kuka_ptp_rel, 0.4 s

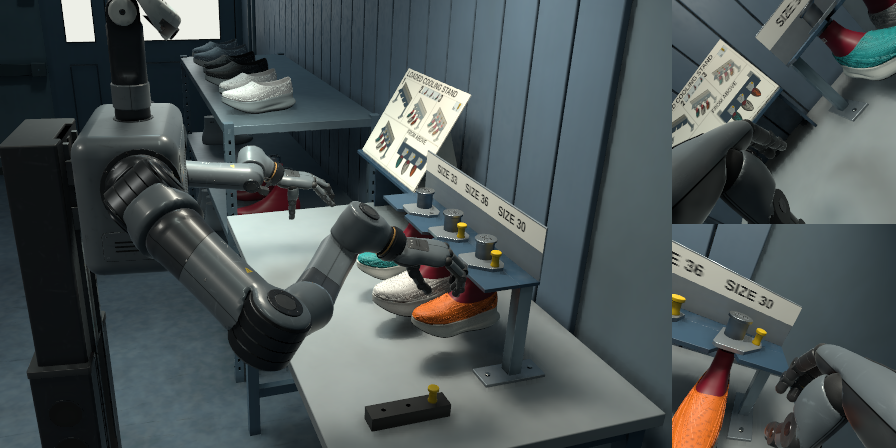R joints 41 58 -61 122 5 -71 97, 601 -117 230, 37 14 -92, 92 -23 33, 34, tips 17 21 123, 26 71 125, 6 72 124, -15 73 121. L joints -37 51 16 118 31 -29 13, 446 532 146, 33 20 -92, -94 1 -34, 96, tips 17 12 122, 29 -105 124, 6 -107 125, -18 -107 121. Torso joints 781. Base. Camera 189 -1221 834, 17 91 -38, 98 -18 2

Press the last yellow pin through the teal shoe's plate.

R: PTP_REL {A1 -13.16, A2 7.52, A3 1.58, A4 -3.15, A5 -8.86, A6 17.74, A7 4.73}
R: GRIP(34.6)
L: PTP_REL {A1 0.00, A2 -0.02, A3 0.02, A4 0.09, A5 -0.07, A6 -0.09, A7 0.04}
